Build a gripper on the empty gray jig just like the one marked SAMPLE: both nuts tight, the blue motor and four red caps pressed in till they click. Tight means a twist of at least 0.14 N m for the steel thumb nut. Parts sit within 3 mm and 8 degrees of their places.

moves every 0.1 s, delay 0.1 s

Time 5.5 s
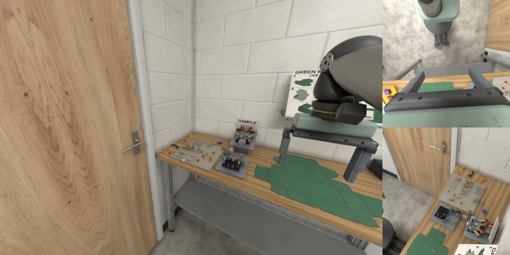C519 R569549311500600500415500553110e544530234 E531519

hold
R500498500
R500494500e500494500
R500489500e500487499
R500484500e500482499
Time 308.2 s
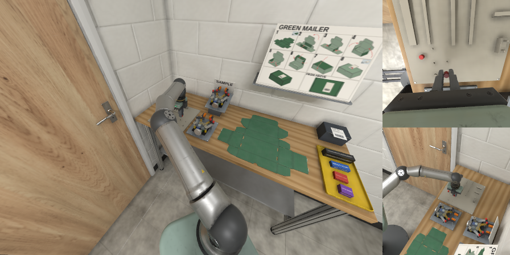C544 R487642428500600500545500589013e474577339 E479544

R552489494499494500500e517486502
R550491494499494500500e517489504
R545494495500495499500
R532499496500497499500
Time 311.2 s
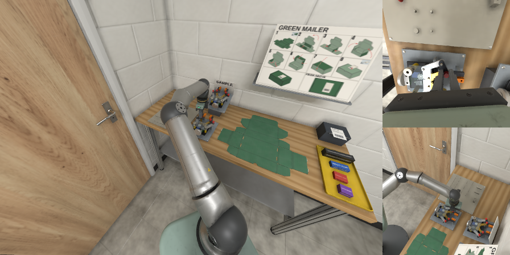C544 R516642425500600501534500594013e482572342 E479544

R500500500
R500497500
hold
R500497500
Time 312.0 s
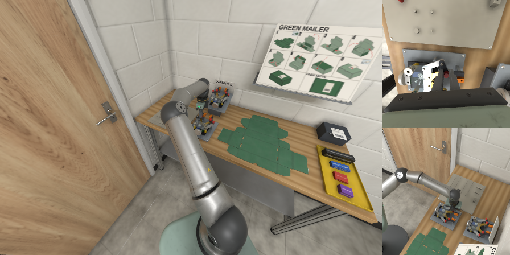C544 R516642425500600500534500594013e482572341 E479544

R500501500500500500507
hold
hold
hold
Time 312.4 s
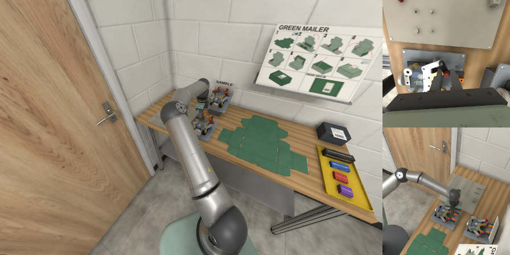C544 R516642425500600500534500594020e482572341 E479544

hold
R500492500
R495485499500500500507
R478486497e489498492
R458494494
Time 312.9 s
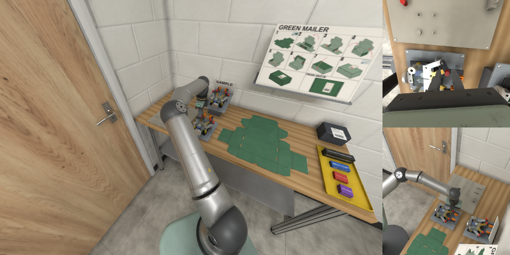C544 R512637424500600501534500594027e480570340 E479544

R446503492
R445508491
R444511491499499500500
R443512492e476510486
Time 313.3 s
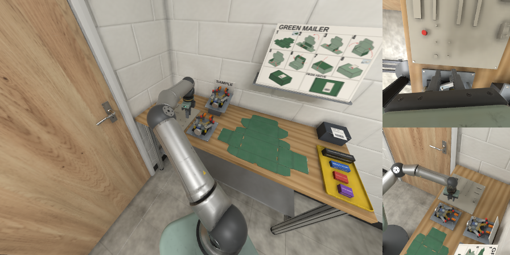C544 R488640421500600500533500594027e470571333 E479544

R445512492500500500500e476512487
R449512492e480511489
R465510495
R481510497
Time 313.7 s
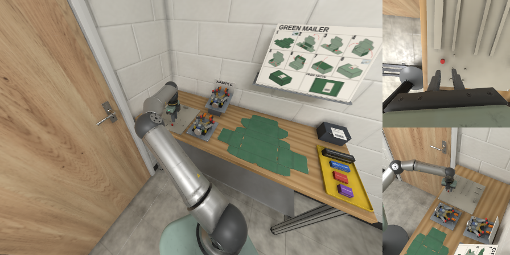C544 R467645418500600500533500594027e461576329 E479544

R492507499
R497504500
hold
hold
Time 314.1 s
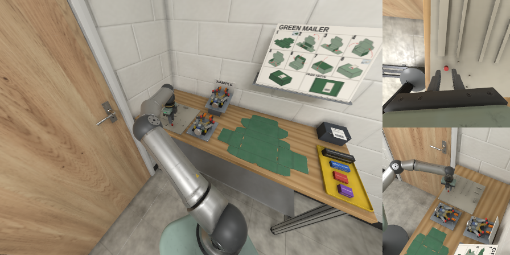C544 R465647418500600500533500594027e460577328 E479544

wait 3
R500508499
R500516499
R500519500
R501517500
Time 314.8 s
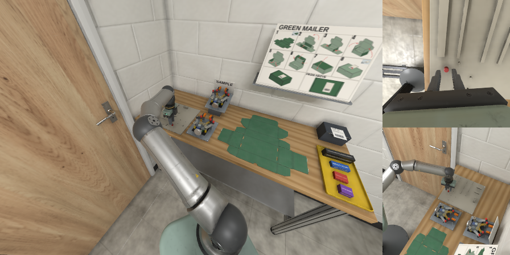C544 R465651418500600500533500594027e460579329 E479544

R501510500
hold
hold
R500500500500500500473
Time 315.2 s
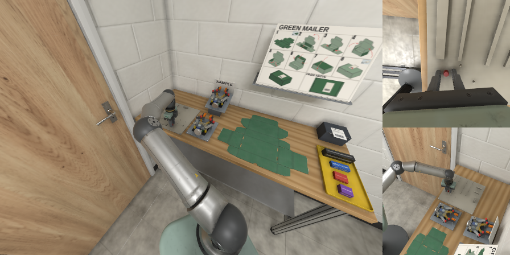C544 R465655418500600500533500594027e459580329 E479544

hold
hold
hold
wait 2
R501493500
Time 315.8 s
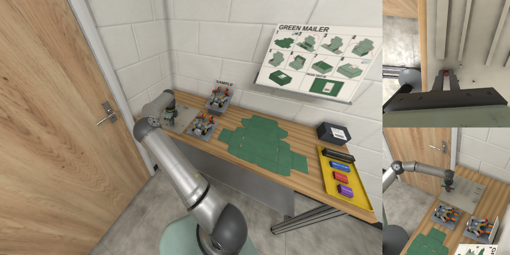C544 R465655418500600500533500594013e459580329 E479544

R504485501
R518479503
R533477505e512489505
R544480507e516490509
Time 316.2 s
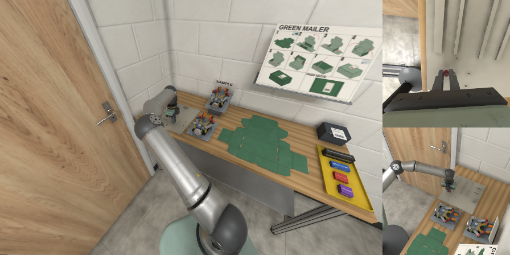C544 R473647419500600500533500594013e463576330 E479544

R548483508e519491512
R551485509
R551486509
R549487508
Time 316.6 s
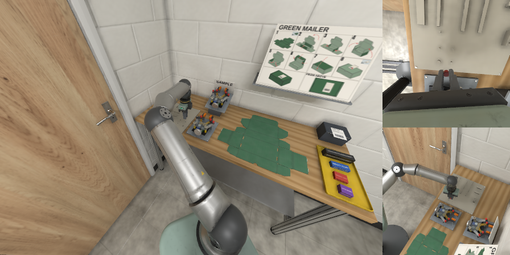C544 R495640422500600500533500594013e472572335 E479544

R544489507
R531495505
R518501503
R507504502
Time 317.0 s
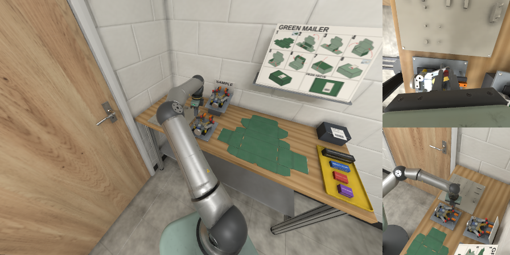C544 R509637424500600500533500594013e480570339 E479544

hold
hold
R500500500
hold
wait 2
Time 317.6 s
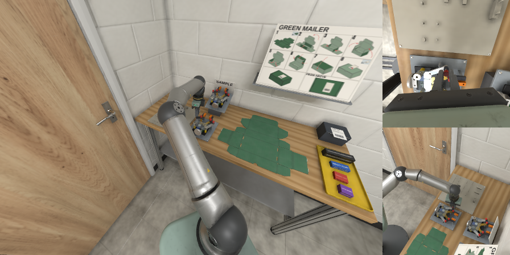C544 R509638425500600500533500594013e480571340 E479544

R500502500
R500504500
R500506500e497505501
R500507500
R500506500
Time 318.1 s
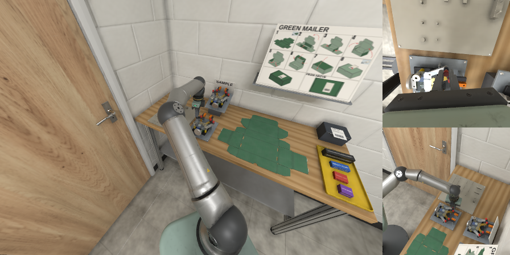C544 R510640425500600500534500594013e479572340 E479544

R500504500
hold
hold
hold
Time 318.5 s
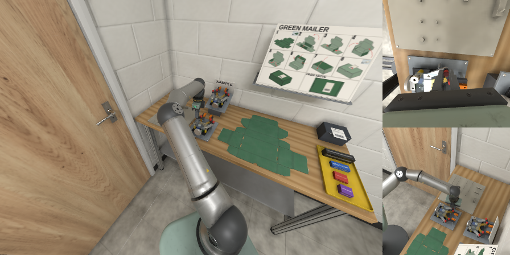C544 R510642425500600500533500594013e479572340 E479544

R500503500
R500506500
R500508500
R500510500
R500511500
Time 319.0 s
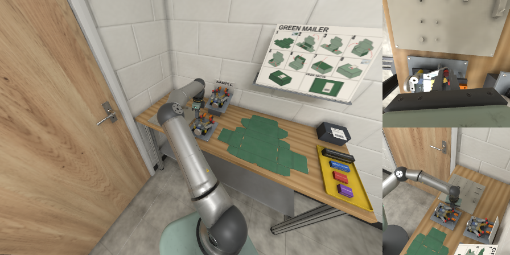C544 R509642425500600500533500594013e479573341 E479544

R500510500
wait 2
R500507500
R500503500
R500500500
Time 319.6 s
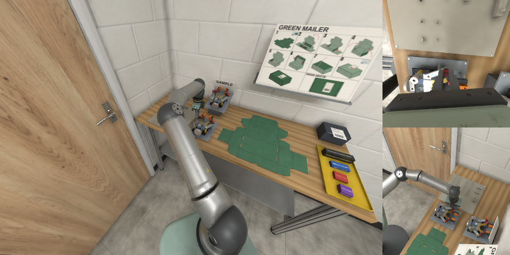C544 R509642425500600500533500594013e479572340 E479544

R500497500
hold
R500497500
hold
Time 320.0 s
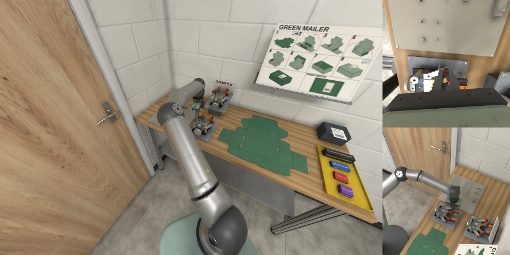C544 R509642424500600500533500594013e479572340 E479544

hold
R500499500
R500501500500500500510
R500501500500500500507
hold
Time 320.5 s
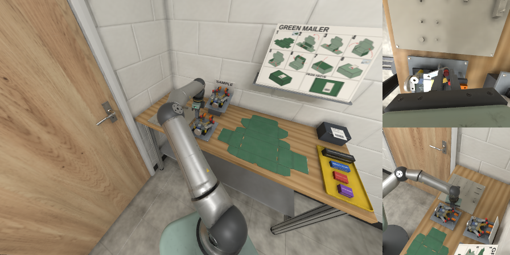C544 R509642425500600500533500594022e479572340 E479544

hold
hold
hold
R500493500
R501484498500497500540
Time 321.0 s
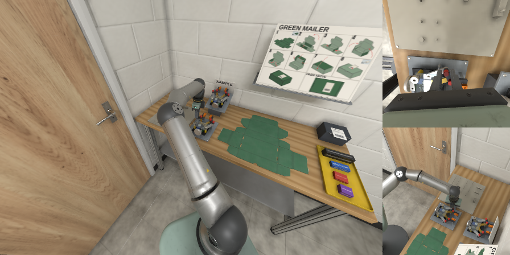C544 R509642425500600500533500594020e479572340 E479544

R505475490502485498540
R509471480504472497540e493472476
R511472474504463495516
R513477472504459494500
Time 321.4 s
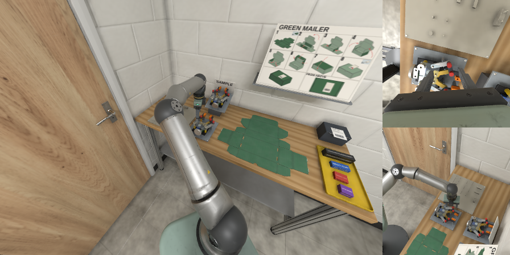C544 R512630419502600504504495600069e478560331 E479544

R513480471503458493500
R513480471502458492500
R512481473502460491500e508468464
R511482474501463491500e509471465
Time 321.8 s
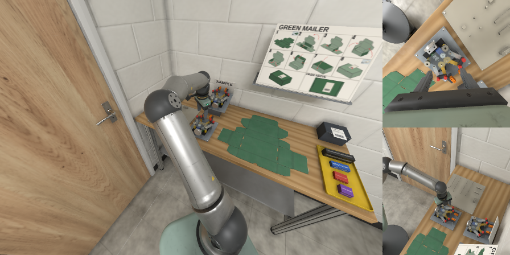C544 R518621406508599513444494582069e480544314 E479544

R508487480500472493500e510479474
R506492488500483495500
R502497495500492497500
R500498499
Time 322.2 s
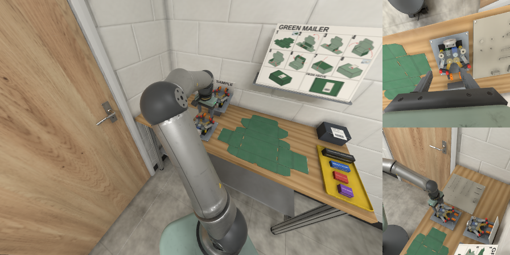C544 R521616399512598517417500556069e483538306 E479544

hold
hold
hold
hold
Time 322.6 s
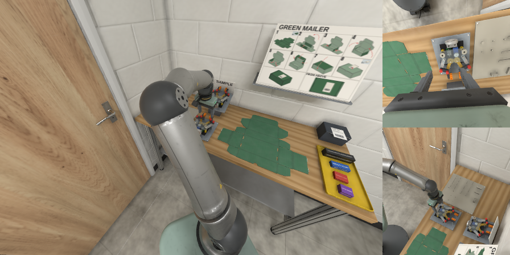C544 R521616399512598517417500556069e483538306 E479544

hold
hold
hold
hold
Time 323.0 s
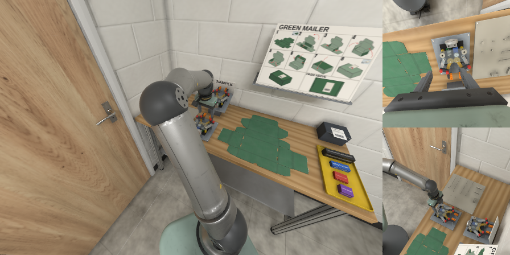C544 R521616399512598517417500556069e483538306 E479544

done
